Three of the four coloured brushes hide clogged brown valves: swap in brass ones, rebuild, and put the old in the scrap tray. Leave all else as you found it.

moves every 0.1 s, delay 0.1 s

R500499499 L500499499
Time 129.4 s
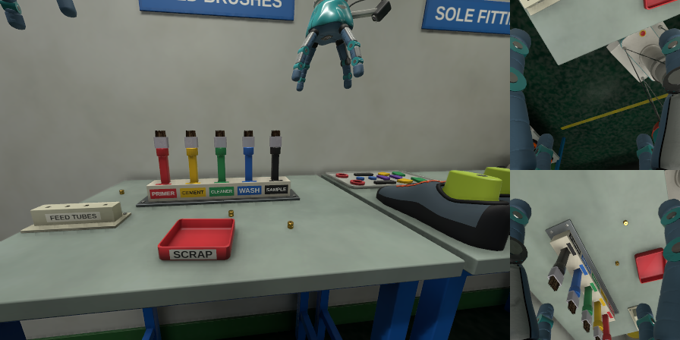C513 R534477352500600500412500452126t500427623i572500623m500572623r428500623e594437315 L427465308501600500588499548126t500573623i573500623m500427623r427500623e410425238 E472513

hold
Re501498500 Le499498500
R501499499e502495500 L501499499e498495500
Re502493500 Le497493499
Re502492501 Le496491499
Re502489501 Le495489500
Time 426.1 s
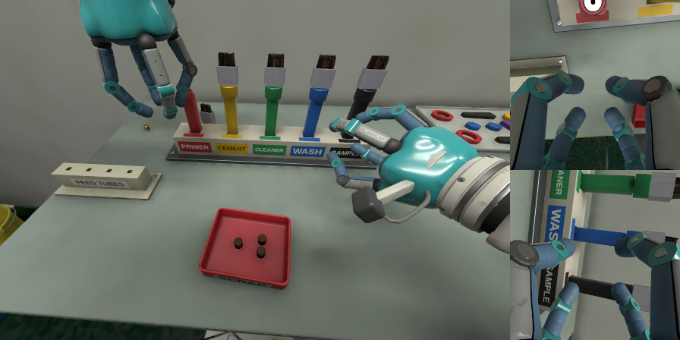C546 R532540305461525588557432545049t500468623i532500623m500531623r469500624e621519231 L467531313501600499580500559030t500522623i522500623m500478623r478500623e398460308 E512546

L465502539e479495488
L465505539
L465508539
L466513537
L467518536
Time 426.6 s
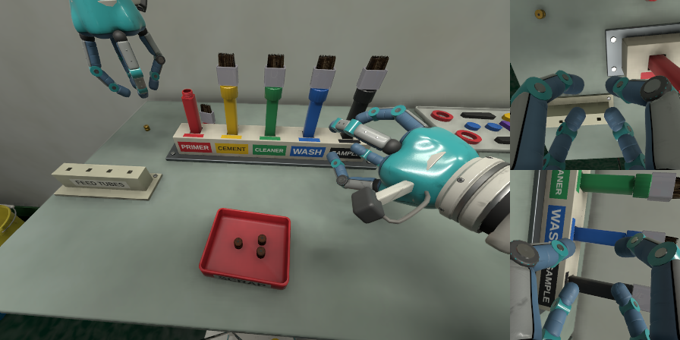C546 R532540305461525588557432545049t500468623i532500623m500531623r469500624e621519231 L448534335501600500580500559030t500522623i522500623m500478623r478500623e387460301 E512546

L470526533
L475532529
L482537521
L489538512
L494531505
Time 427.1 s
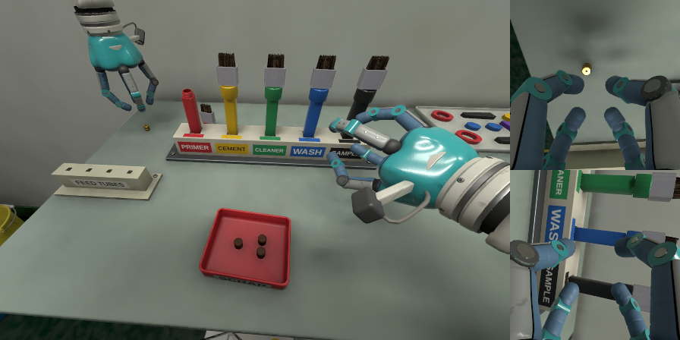C546 R532540304461526588557432545049t500468623i532500623m500531623r469500624e621519231 L434552350500600500580500559030t500522623i522500623m500478623r478500623e387468302 E512546

L498521501
L500511500
hold
hold
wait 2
L499501498
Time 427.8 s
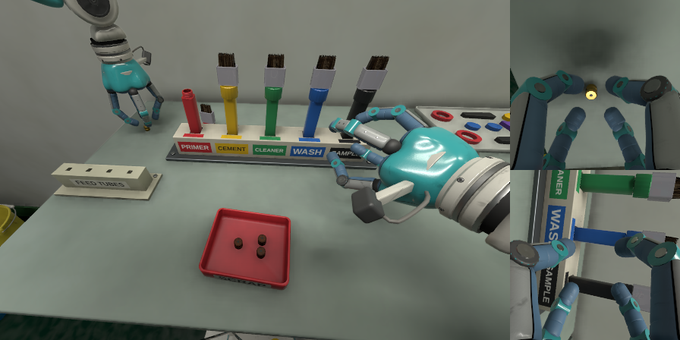C546 R532540305461525588557432545049t500468623i532500623m500531623r469500624e621519231 L433560351500600500580500559030t500522623i522500623m500478623r478500623e389475303 E512546

L497505497
L497508497
L498509498
L499507499
L500505500
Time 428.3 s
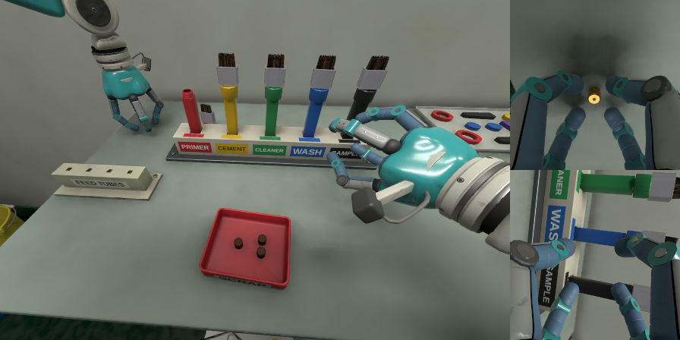C546 R532540305461525588557432545049t500468623i532500623m500531623r469500624e621519231 L432564350500600500580500559030t500522623i522500623m500478623r478500623e389476302 E512546

L500503500
L500501499
L500501499
hold
Lt500501500
hold
Lt500497500i496500500m500504500r503500500
L499499499t500496500i495500500m500505500r504500500
L499497499t500496500
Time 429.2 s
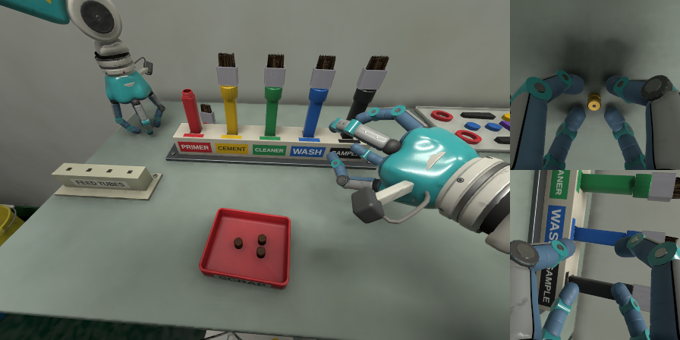C546 R532540305461525588557432545049t500468623i532500623m500531623r469500624e621519231 L432565350500600500580500559030t500522623i522500623m500478623r479500623e389477303 E512546

Lt500496500i495500500m500505500r504500500
Lt500496500i495500500m500505500r504500500
Lt500496500i495500500m500505500r504500500
Lt500496500i495500500m500505500r504500500
Lt500496500i495500500m500505500r505500500
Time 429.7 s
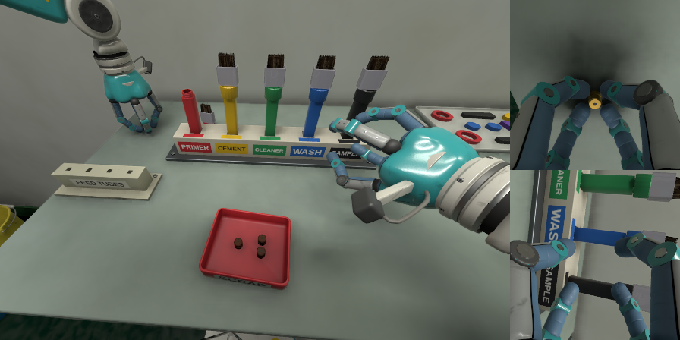C546 R532540305461525588557432545049t500468623i532500623m500531623r469500624e621519231 L432565350500600500580500559016t500515623i515500623m500485623r484500623e389477302 E512546

Lt500496500i495500500m500505500r505500500
Lt500496500i494500500m500506500r505500500
L500498499t500499500i498500499m500502499r501500500
L500492499t500496497i492500495m500508495r507500496
L500485499t500491495i486500491m500514491r514500492
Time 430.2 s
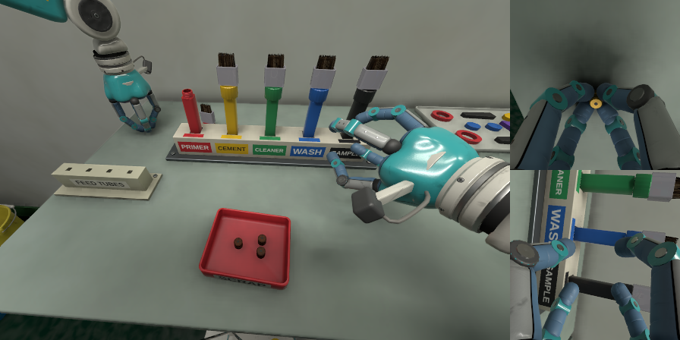C546 R532540305461525588557432545049t500468623i532500623m500531623r469500624e621519231 L432565350500600500580500559009t500512624i511500624m500489625r488500624e389477302 E512546

L501472499t500489493i483500489m500517489r517500489
L502461499500499500500i484500491
L504452497500498500500i485500491m500515491r516500491
Re501500500 L507448495500498500500r515500491e495471497
L512447493500497500500
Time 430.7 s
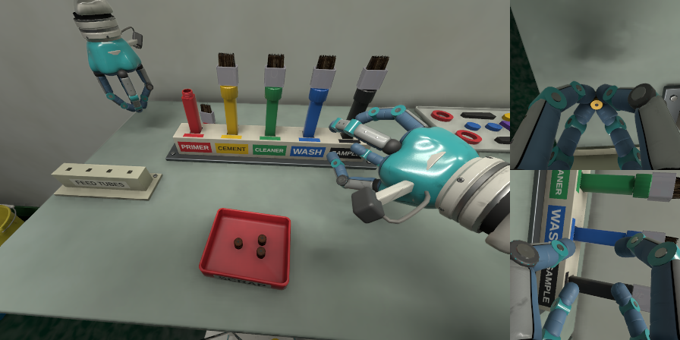C546 R532540305461525588557432545049t500468623i532500623m500531623r469500624e621519231 L433548350500600500580500560006t500511622i509500623m500491623r489500622e386468301 E512546

L517450490
L526456486499498500500
L534465482499498500500
L542478479500498500500
L546490476500497500500
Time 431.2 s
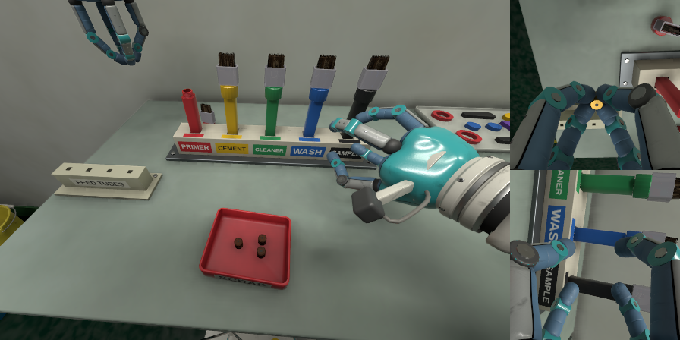C546 R532540305461525588557432545049t500468623i532500623m500531623r469500624e621519232 L445524344500600500577500564006t500511622i509500623m500491623r489500623e387456301 E512546

L546497476
L541500478500498500500
L533501482e522499510
L522502488
L511501494
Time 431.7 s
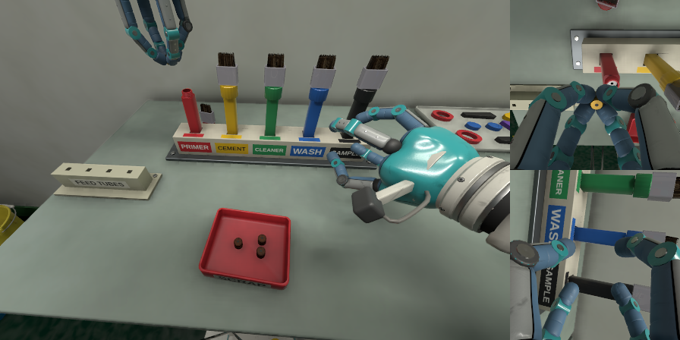C546 R532540304461525588557432545049t500468623i532500623m500531623r469500624e621519231 L467522332500600500575500567006t500511622i509500623m500491623r489500623e400456308 E512546

hold
L499499499
hold
L500500499
L500505499
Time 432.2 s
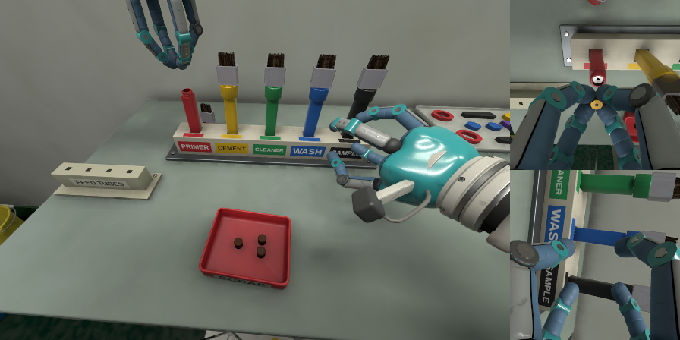C546 R532540305461525588557432545049t500468623i532500623m500531623r469500624e621519232 L470523330500600500575500567006t500511622i509500623m500491623r489500623e402456309 E512546

L500512498
L501515498i485501491r516501491
L501514498i485501491m499514492r516501491
L500510499i485501491r516501491
L500506499i485501491m499514492r516501491
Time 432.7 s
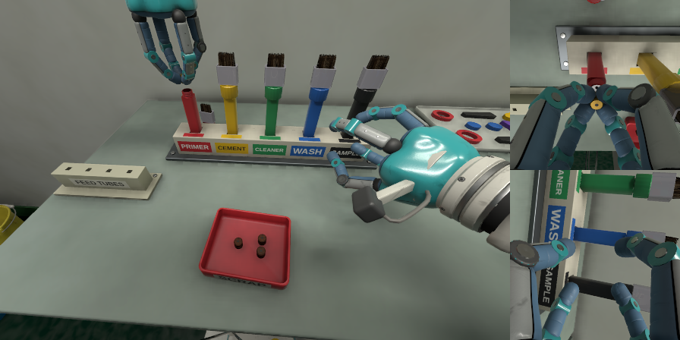C546 R532540304461525588557432545049t500468623i532500623m500531623r469500624e621519232 L471529330500600500575500567006t500511622i509500623m500491623r489500623e403459310 E512546

L500505499i485501491m499514492r516501491
L500505499i485502491m499514492r516502491
L499505499i485502491m499514492r516502491
L499506499t500489494i485502491m499514492r516502490
L499505499i485502492m499513493r516502491
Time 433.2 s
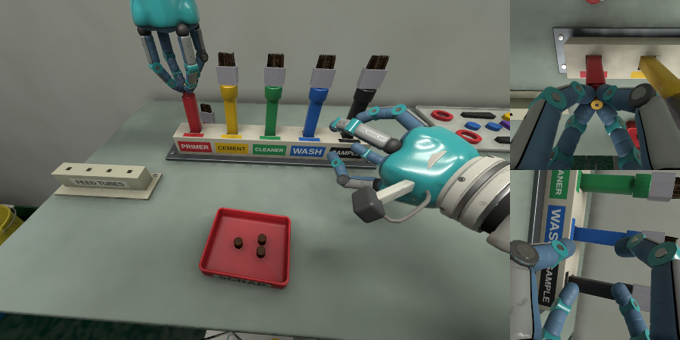C546 R532540305461525588557431545049t500468623i532500623m500531623r469500624e621519232 L471532330500600500575500567006t500511622i509500623m500491622r489500623e403461310 E512546

L499502499i485502491m499513493r515502491
Li485502491m499513493r515502491
Li485502491m499513493r516502491
Li485502491m499513493r516502491
Li485502491m499513493r516502491
Lt500492496i489502494m499510495r512502494
Lt500497499i496501498m500503499r504501498
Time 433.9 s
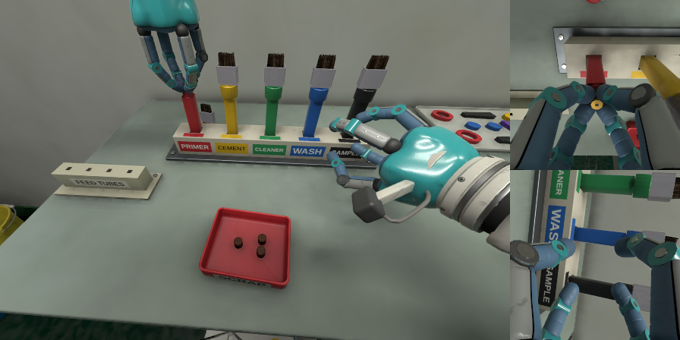C546 R532540305461525588557432545049t500468623i532500623m500531623r469500624e621519232 L471532330500600500575500567006t500511622i509500623m500491622r489500622e403461310 E512546

L499501499t500501500i501500500m500499500r499500500
Lt500502500i502500500m500498500r498500500
L500500500t500503500i503500500m500496500r497500500
Lt500504500i504500500m500495501r496500500
L500499499t500513500i514500500m500484501r488500500
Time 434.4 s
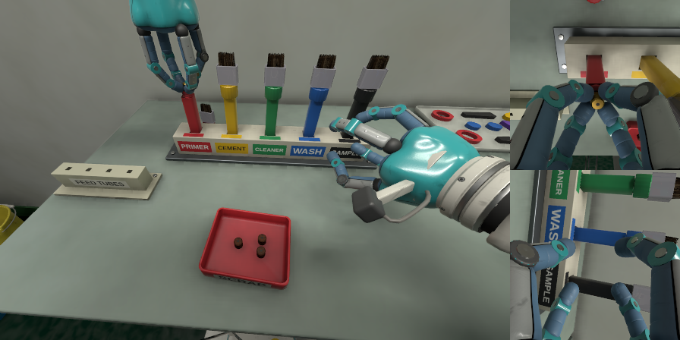C546 R532540305461525588557432545049t500468623i532500623m500531623r469500624e621519232 L471532330500600500575500567010t500514623i511500623m500490622r487500623e403461310 E512546

L499499499t500520500i521500500m500478501r480500500
L499501500t500525500i527500500m500473500r474500500
L499507501t500521500i524500500m500476500r477500500
L499513501i517500500m500484500r484500500
L499518500
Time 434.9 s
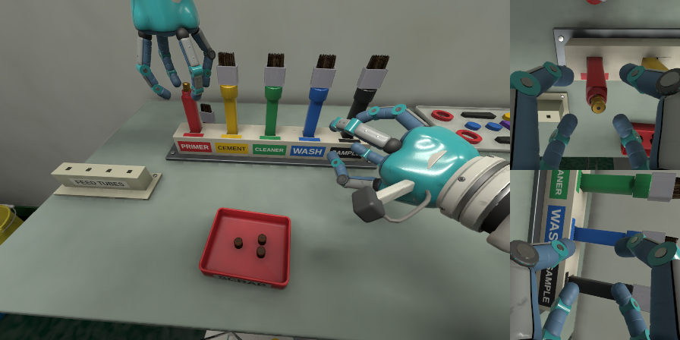C546 R532540305461525588557432545049t500468623i532500623m500531623r469500624e621519232 L470533330500600500575500567063t500540623i537500623m500463623r463500623e403462310 E512546

L500521499
L500521499
L499520500
L500518500
L500516499
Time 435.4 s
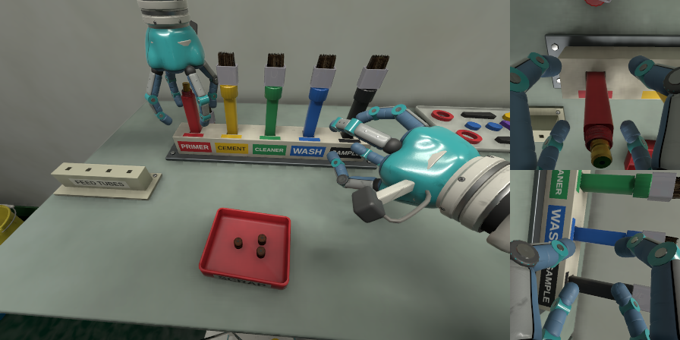C546 R532540304461526588557432545049t500468623i532500623m500531623r469500624e621519232 L470545330500600500575500567077t500546623i546500623m500455623r455500623e404468310 E512546

L500513499
L500510499
L500509499
L499510499
L499510499
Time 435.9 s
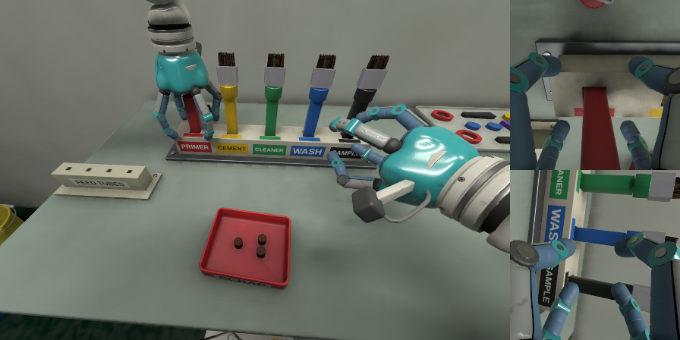C546 R532540305461525588557432545049t500468623i532500623m500531623r469500624e621519232 L471552331500600500575500567077t500546623i546500623m500455623r455500623e405472311 E512546

L499513499
L498514499
L497514498
L497515498
L497512498
L496502497
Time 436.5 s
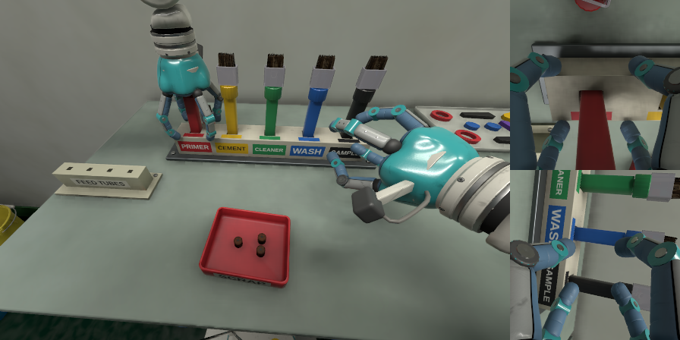C546 R532540305461525588557431545049t500468623i532500623m500531623r469500624e621519232 L471552332501600501575498567077t500546623i546500623m500455623r455500623e406473311 E512546

L497488498e498490500
L498470499e497480500
Re500500499 L500456499e495474499
L500454498
L500458499
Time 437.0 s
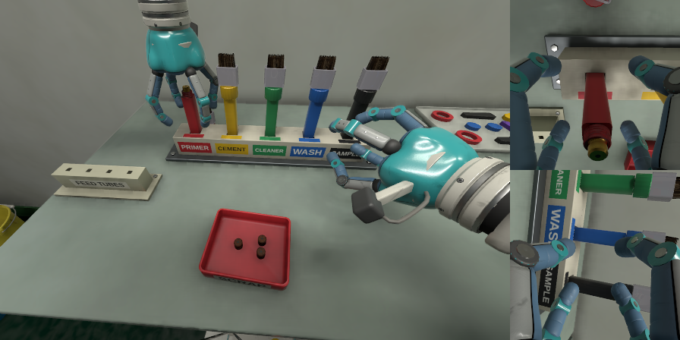C546 R532540305461525588557432545049t500468623i532500623m500531623r469500624e621519231 L470542331500600500575500567077t500546623i546500623m500455623r455500623e404466310 E512546

L500468500
L500477499
L500488499
hold
hold
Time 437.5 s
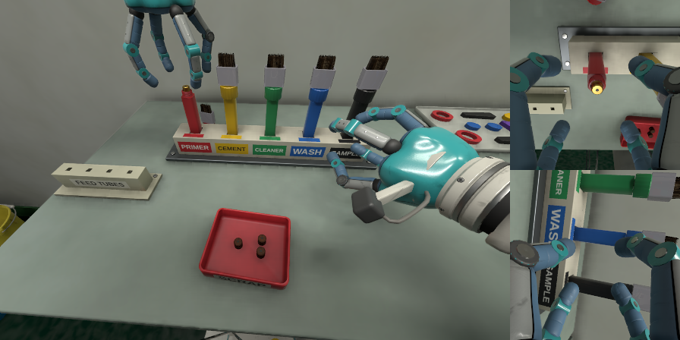C546 R532540305461525588557432545049t500468623i532500623m500531623r469500624e621519231 L470527330500600500575500567077t500546623i546500623m500455623r455500623e402458309 E512546

L500499499
L500499501t500496500i496500500m500504500r504500500
L500499511500499500500t500488500i488500500m500512500r512500500
L501501523500497500500t500488500i488500500m500512500r512500500
L502509535500495500500t500488500i488500500m500512500r512500500
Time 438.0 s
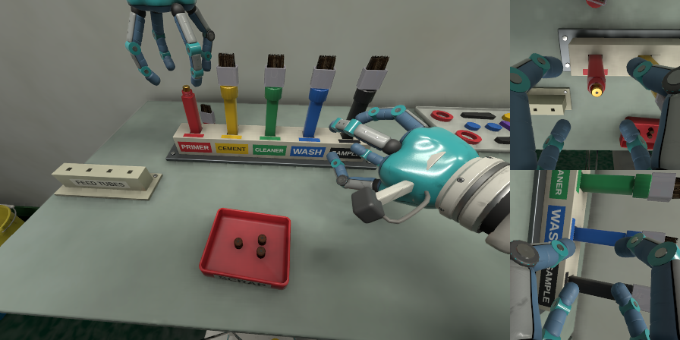C546 R532540305461525588557432545049t500468623i532500623m500531623r469500624e621519231 L470527333500600500574500567070t500542623i542500623m500458623r458500623e403458310 E512546

L503518541501492500500t500498500i497500500m500503500r503500500
L502529534501491500500t500494498i491500498m500509498r509500498
L501537524500492500500t500498500i498500500m500502500r502500500
L500534512500494500500t500494499i493500499m500507499r506500499
L500525504501496500500t500499501i499500501m500501501r501500501
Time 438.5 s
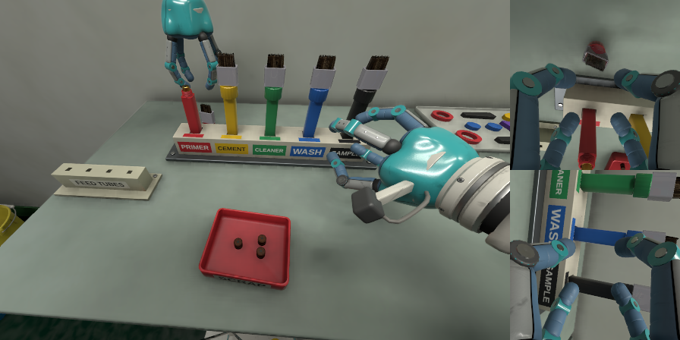C546 R532540304461526588557432545049t500468623i532500623m500531623r469500624e621519231 L471540350500600499565501576046t500530622i530500622m500471622r470500622e412467313 E512546

L500512500t500498499i496500499m500504499r504500499
Lt500493498i490500497m500510497r511500497
Lt500500501i500500501m500499500r500500501
Lt500502501i503500501
L499500499m500494502
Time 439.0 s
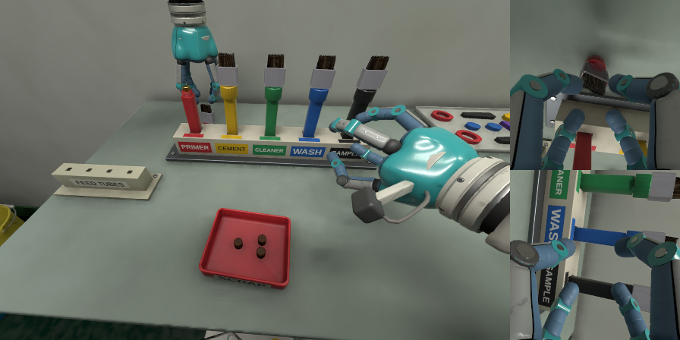C546 R532540305461525588557432545049t500468623i532500623m500531623r469500624e621519231 L472547352500600500562500579033t500524622i523500621m500478621r477500621e414472313 E512546

L499508500
L499517500
L500523499r499500500
L500525499
L500524499
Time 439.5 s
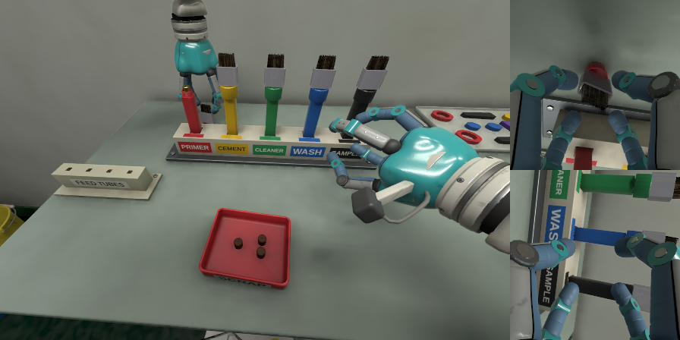C546 R532540304461526588557432545049t500468623i532500623m500531623r469500624e621519231 L471553352500600500562500579043t500528623i528500623m500472623r472500623e415475313 E512546

L500521499
L500516500
L500511500
L500505499
hold
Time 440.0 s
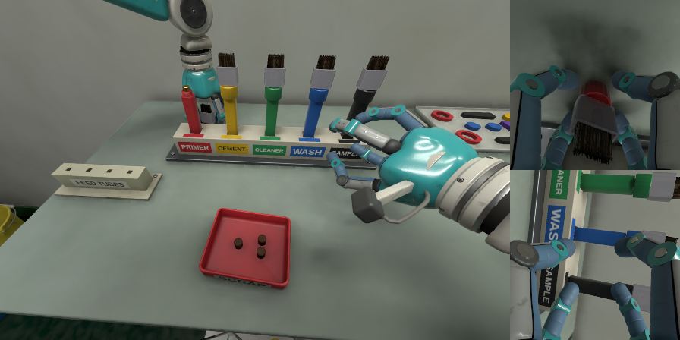C546 R532540304461526588557432545049t500468623i532500623m500531623r469500624e621519231 L471564352500600500562500579043t500528623i528500623m500472623r472500623e418482312 E512546

hold
Lt500496500i496500500m500504500r505500500
Lt500495500m500505500r506500500
Li496500500
L500499499t500495500i495500500m500505500r506500499
Lt500495500m500505500r506500499
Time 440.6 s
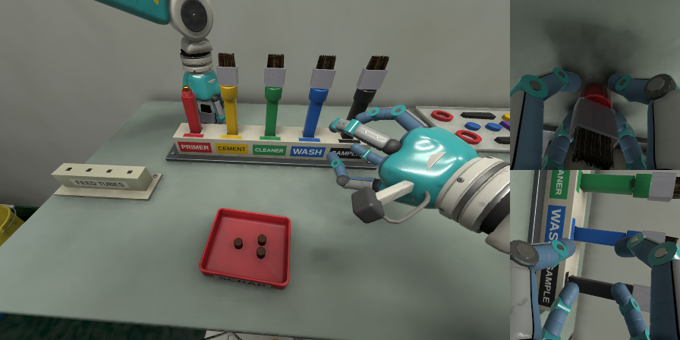C546 R532540305461525588557432545049t500468623i532500623m500531623r469500624e621519231 L471565352500600500562500579035t500524623i525500623m500476623r476500624e418482312 E512546

Lt500495500i495500500m500505500r506500500
Lt500495500i495500500m500505500r505500500
Lt500497500i495500500m500503500r505500500
Lt500499500i499500500m500502500r501500500
Lt500489495i485500493m500516492r516500492
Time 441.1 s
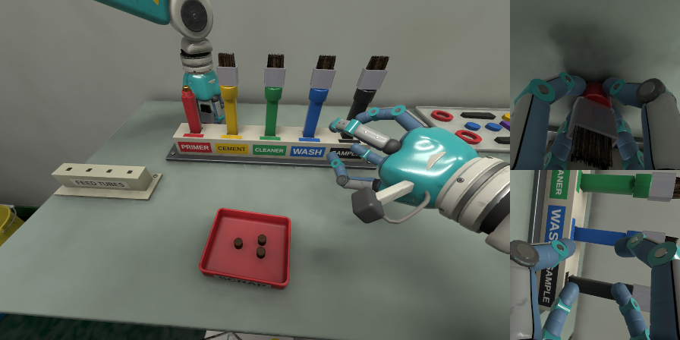C546 R532540305461525588557432545049t500468623i532500623m500531623r469500624e621519231 L471565352500600500562500579026t500519624i520500624m500480624r482500624e418482312 E512546

Lt500479488i472500482m500530481r529500481
Lt500473481i464500472m500537471r536500470
Lt500474482m500536473r534500473
Lt500475483m500535474r533500474
Lt500476484r532500476
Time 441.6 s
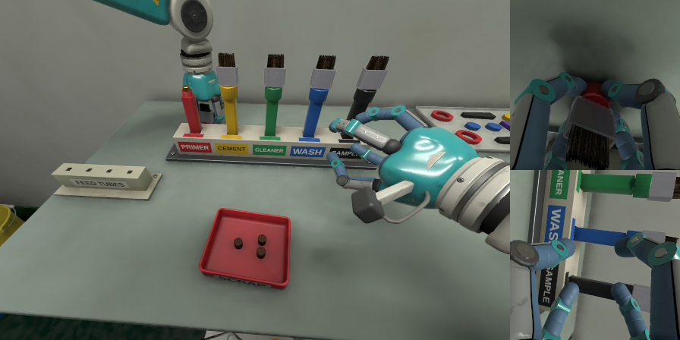C546 R532540305461525588557432545049t500468623i532500623m500531623r469500624e621519231 L471565352500600500562500579021t500516622i519500623m500482622r485500622e418482312 E512546

hold
L500497499
L500492499
L500486500
L500477499500499500500
L500468498500497500500
L500458497500495500500
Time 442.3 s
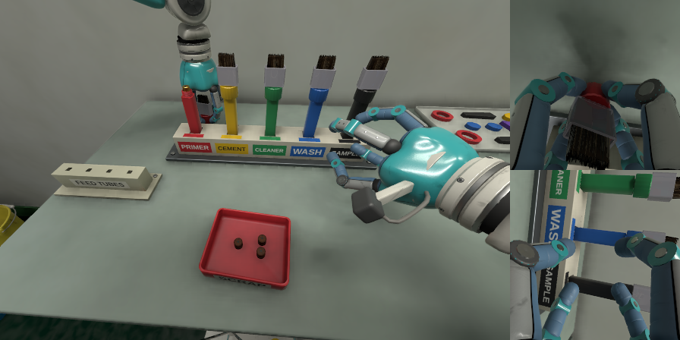C546 R532540304461525588557432545049t500468623i532500623m500531623r469500624e621519231 L471558352500600500561500579021t500516622i519500623m500482622r485500622e416479312 E512546

L499452494500493500500
L499450491500493500500e488468499
L499451488500493500500
L499453483500493500500
L499458476500493500500
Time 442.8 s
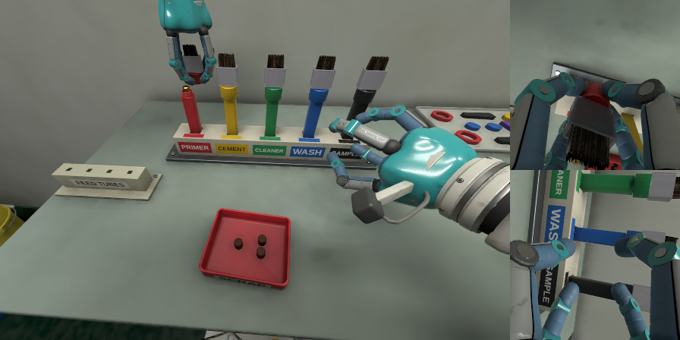C546 R532540305461525588557432545049t500468623i532500623m500531623r469500624e621519231 L471533347500600500550500586021t500516622i519500623m500482622r485500622e410464312 E512546

L498466470500493500500i464500472m501535474
L498475466499494500500m501535474
L498487471499496500500m501535474
L498495479m502535474r532500477
L499498488m502535474
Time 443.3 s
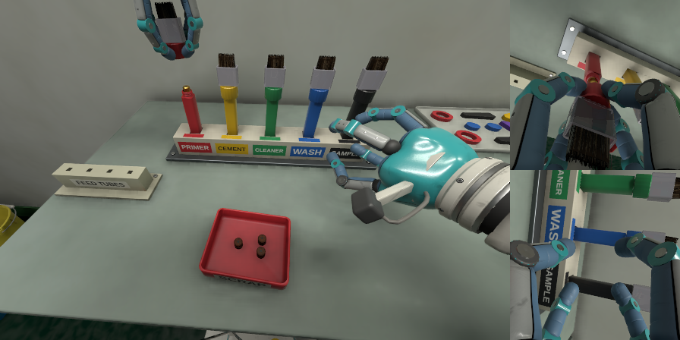C546 R532540305461525588557432545049t500468623i532500623m500531623r469500624e621519231 L470520332500600500542500591021t500516622i519500623m500482622r485500622e403455309 E512546

Lm502535474
Lm502535474
Lm502535474
L500500499t500474482i461500468m502537471r534500473
L501506499500498500500t501472480i460500465m502539468r536500470
L502512500500496500500t501472479i460500464m502539467
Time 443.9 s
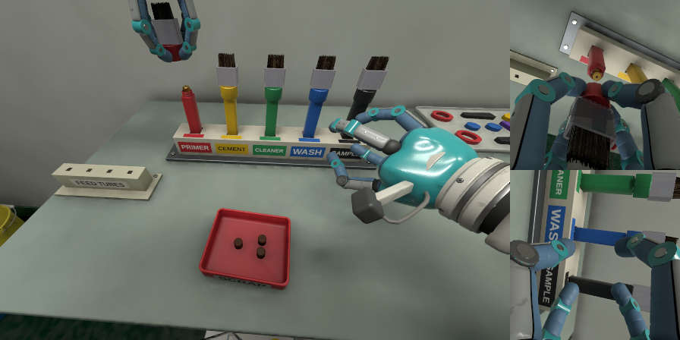C546 R532540305461525588557432545049t500468623i532500623m500531623r469500624e621519231 L470520330500600500541500591021t500516622i519500623m500482622r485500622e402454309 E512546

L503515500500495500500m502539467
L503515500501496500500i459500464m502539467
L502514499501497500500m502539467
L500513499m502539467
L500510499t501472480i460500465m502539467
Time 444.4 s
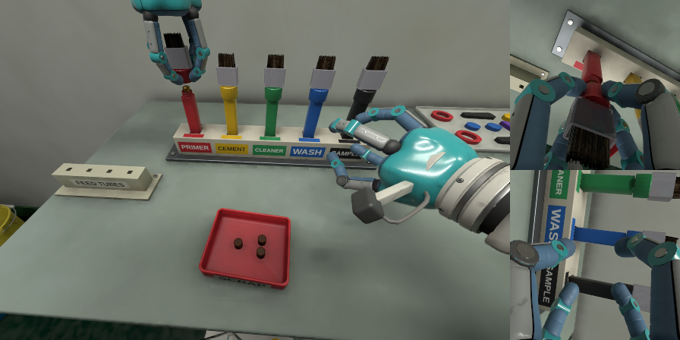C546 R532540305461525588557432545049t500468623i532500623m500531623r469500624e621519231 L472528331500600500535500594020t500516622i519500622m500482622r485500622e404459310 E512546

L500507499t501472480m502539467
L500506499t501472480i460500464m502539467
L499505499500501500500t501472480m502539467
L497503499500506500500t501472480m502539467
L495503499499514500500t501472480m503539467
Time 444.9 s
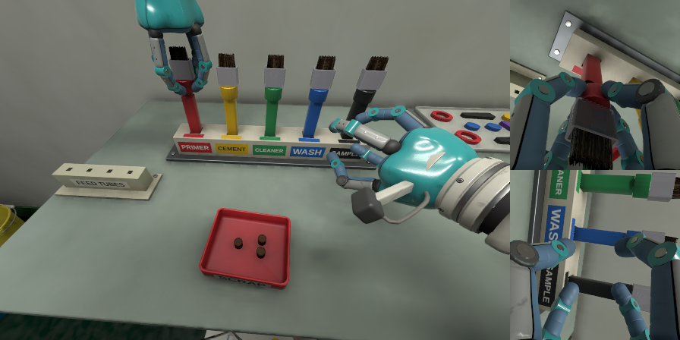C546 R532540305461525588557432545049t500468623i532500623m500531623r469500624e621519231 L472532331500600501536499593020t500516622i519500622m500482622r485500622e404461310 E512546

L496501499499531500500t501472479m503539467
L498501499500547500500t501472479m503539467
L499501499500554500500t501472480m503539467e501497500
L499501500499556501500t501472480m503539467r536499471
L499501500499557501500t501472480m503539467r536499471
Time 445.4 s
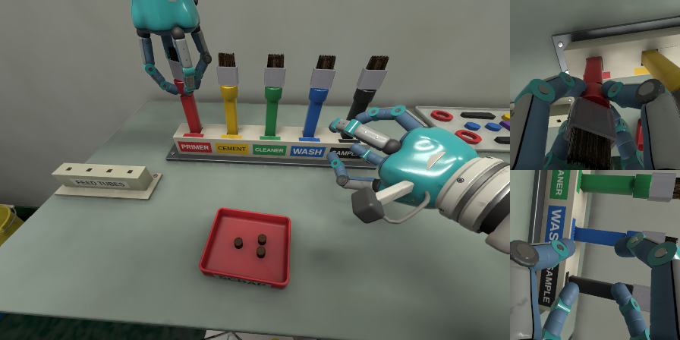C546 R532540305461525588557432545049t500468623i532500623m500531623r469500624e621519232 L470532331500600500589500546020t500516622i519500622m500482622r485500622e403460310 E512546

L499501500499556500500t501472480m503539467r536499471
L499501500500557500500t501472480m503539467r536499471
L499501500500556500500t501472480m503539467r536499471
L500501500499557500500t501472480m503539467r536499471
L500501500499557501500t501472479m503539467r536499471
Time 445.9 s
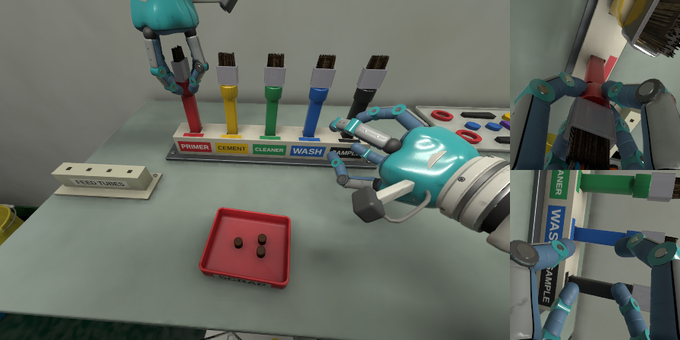C546 R532540305461525588557432545049t500468623i532500623m500531623r469500624e621519232 L470532331500600500584500446020t500516622i519500622m500482622r485500622e403461310 E512546

L499501500500556500500t501472480m503539467
L499501499500557500500t501472480m503539467e500500500
L499501499499556501500t501472480m503539467r535499472
L500501500499557501500t501472480m503539467r535499472
L500501500499556500500t501472480m503539467r535499472
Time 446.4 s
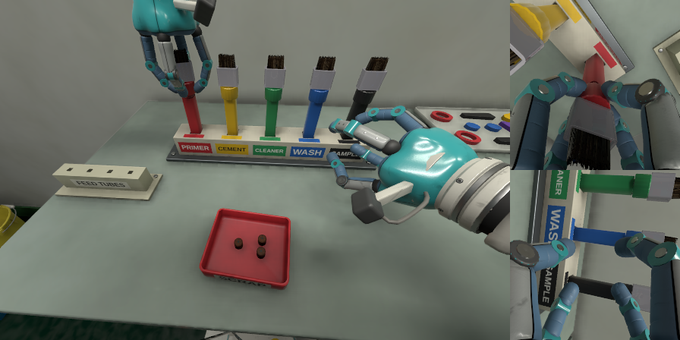C546 R532540305461525588557432545049t500468623i532500623m500531623r469500624e621519231 L470533331500600500496500400020t500516622i519500622m500482622r485500622e403462310 E512546

L500501499500556500500t501472480m503539467r535499472
L500501499500555500500t501472480i460499464m503539467r535499472
L500501499500551500500t501472480i460499464m503539467r535499472e501498500
L499501499500531500500t501472480i460499464m503539467r535499472
L499501499500512501500t501472480i460499464m503539467r535499472
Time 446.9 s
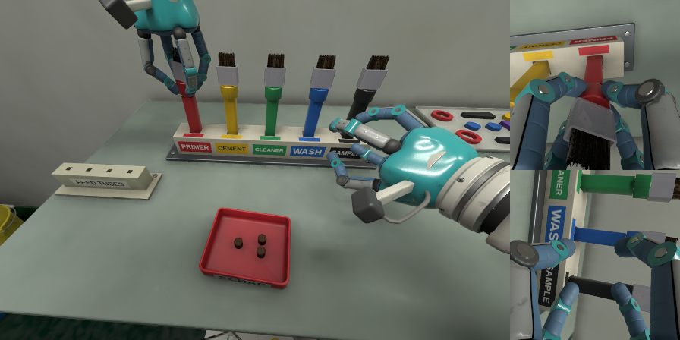C546 R532540304461525588557432545049t500468623i532500623m500531623r469500624e621518232 L470532331501600500416501446020t500516622i519500622m500482622r485500622e403461310 E512546

Lt501472479i460499464m503539466r535499472
Lt501472479i460499464m503539466r535499472
Lt501478486i466499475m502532477r528499481
Lt500492496i486500494m501513494r511500495
Lt500501500i500500501m500499500r499500500
Lt500502500i501500500m500498500r498500500
Lt500503500i503500500m500497500r497500500
Lt500503500i503500500m500497500r497500500
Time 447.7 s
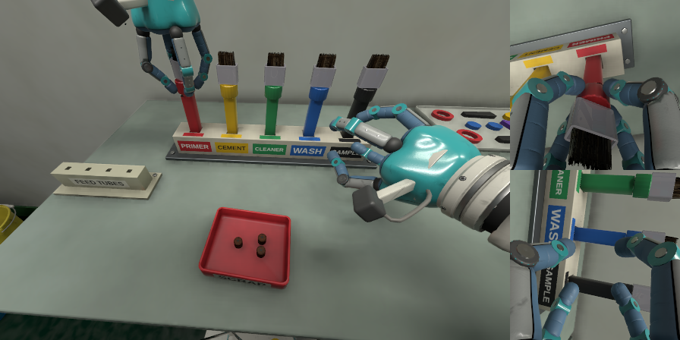C546 R532539305461525588557432545049t500468623i532500623m500531623r469500624e621519232 L470532331500600500413500450026t500519622i521500623m500480623r483500622e403460310 E512546

Lt500503500i503500500m500497500r497500500
Li502500500r496500500
Lt500502500i501500500m500498500r496500500
Lt500502500r496500500
L500498500500496500500t500502501r497500501
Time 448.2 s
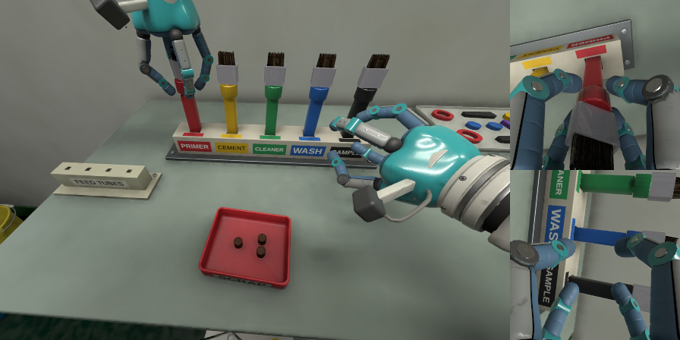C546 R532539304461525588557432545049t500468623i532500623m500531623r469500624e621519232 L470533330500600500413500450033t500523622i524500623m500477623r478500622e403461310 E512546

L500498500500477499500
L500498499500456499500
L500499499500447500500r499500500
L500499499501445500500
L500499499501444500500
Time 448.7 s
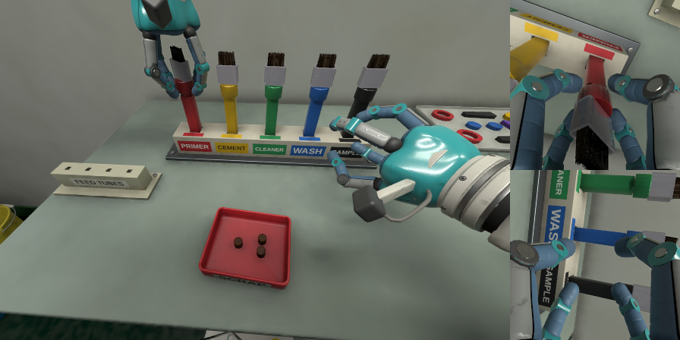C546 R532539305461525588557432545049t500468623i532500623m500531623r469500624e621519232 L470533331500600500460500408035t500524623i524500623m500476623r476500623e403461310 E512546

L500498499501443500500
L500498499500444500500m500499501e500498500
L500499499501444499500
L500499500501445500500
L499499499500445500500
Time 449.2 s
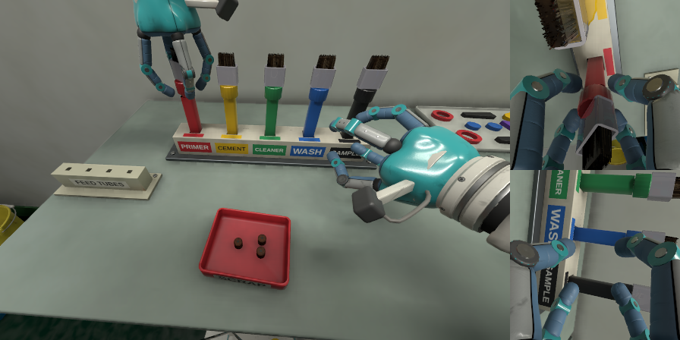C546 R532540305461525588557432545049t500468623i532500623m500531623r469500624e621519231 L470533330500600500560500420036t500524623i524500623m500475623r475500623e403461310 E512546

L500499499501444500500e500498500
L500499499501443500500
L500498499501444499500
L500499499501445499500
L500499500501444500500
